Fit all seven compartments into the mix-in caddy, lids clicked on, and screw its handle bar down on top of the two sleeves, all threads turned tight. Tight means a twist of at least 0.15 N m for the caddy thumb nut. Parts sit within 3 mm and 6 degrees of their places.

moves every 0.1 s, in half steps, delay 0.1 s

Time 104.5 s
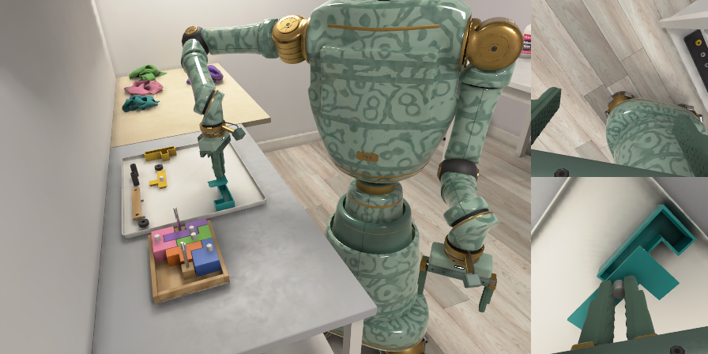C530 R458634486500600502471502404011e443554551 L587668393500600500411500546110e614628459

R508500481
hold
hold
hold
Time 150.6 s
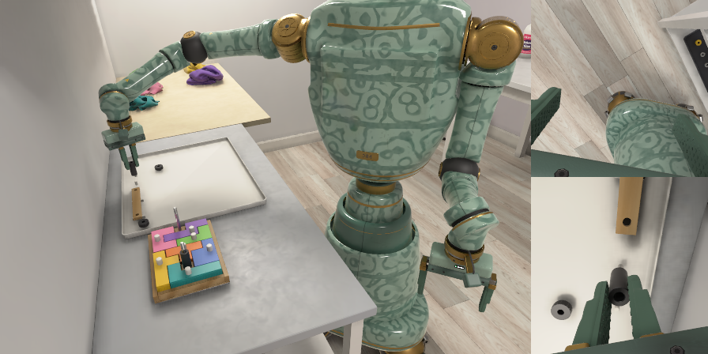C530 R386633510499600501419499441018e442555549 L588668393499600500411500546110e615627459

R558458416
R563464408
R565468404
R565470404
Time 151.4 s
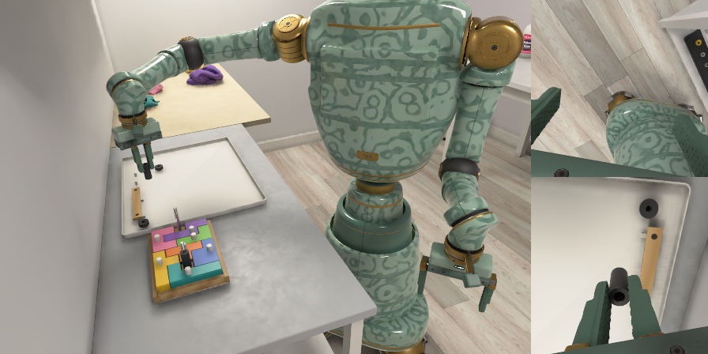C530 R411618473499600501419500441018e440559539 L588668393499600500411500546110e615627459

R565480404
R566484407e496510418
R563488412
R553494423
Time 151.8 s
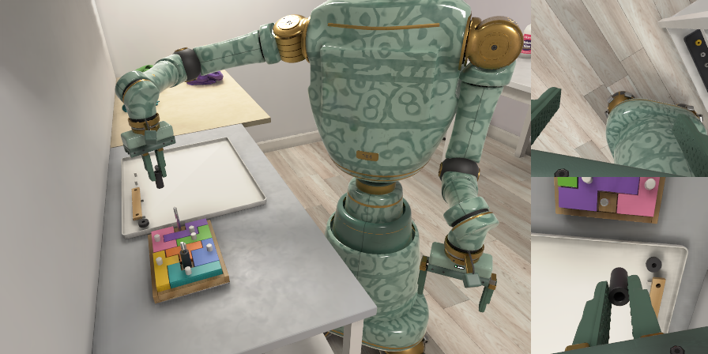C530 R425614452499600501419500441018e438562523 L588668393500600500411500546110e615627459

R540508443
R526518464
R513514484498500499500
hold
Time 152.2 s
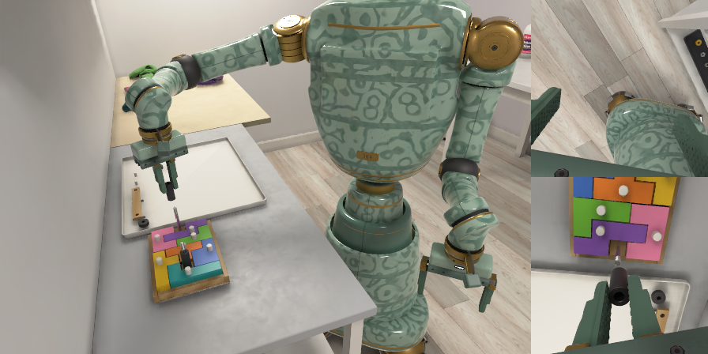C530 R434615440499600501419500441018e439565511 L588668393499600500411500546110e615627459

hold
hold
R500502500
R500506500500498500500
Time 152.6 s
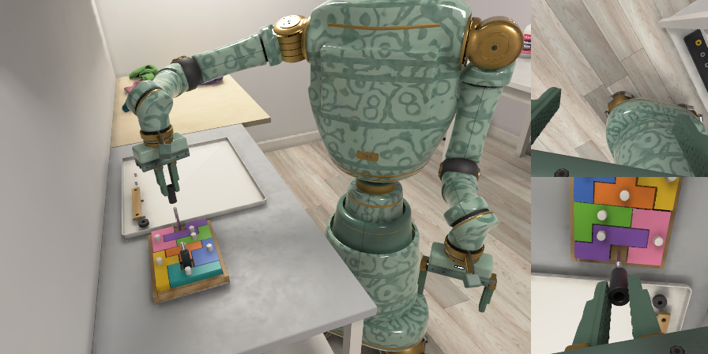C530 R435616439500600501419500441018e440565511 L588668393499600500411499546110e615627459

R502508501
R502508501
R502508501
R500508500
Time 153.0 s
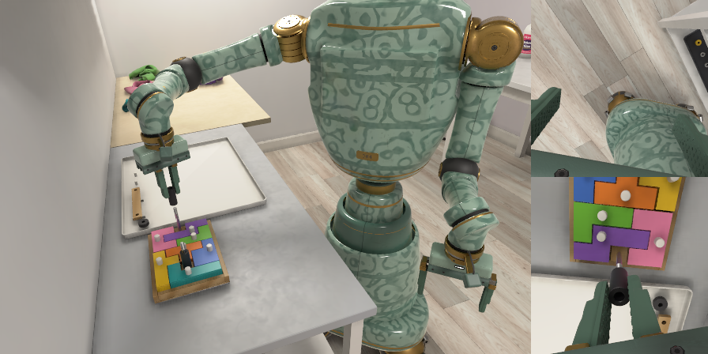C530 R435618439500600501420500440018e440566511 L588668393499600500411499546110e615627459

R500510500
R501510503
R501508503
R500508500
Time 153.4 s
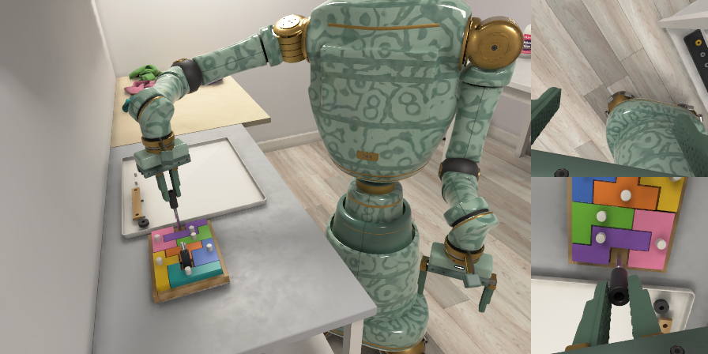C530 R435620439500600501420500440018e440567511 L588668393499600500411499546110e615627459

R500510500
R500510500
R502508501
R502508501
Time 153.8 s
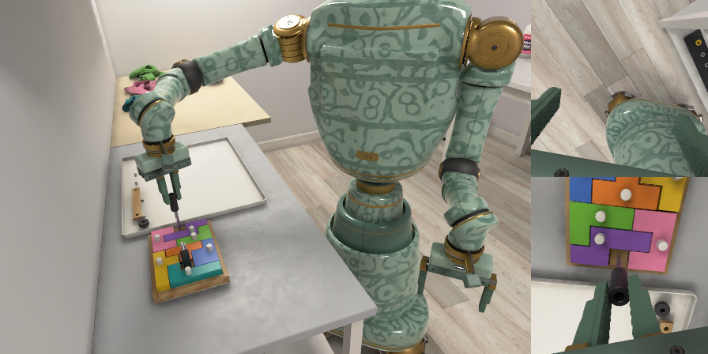C530 R435622439500600501420500440018e440568511 L588668393499600500411499546110e615627459

R500508500
R500510500
R502510501
R502508501
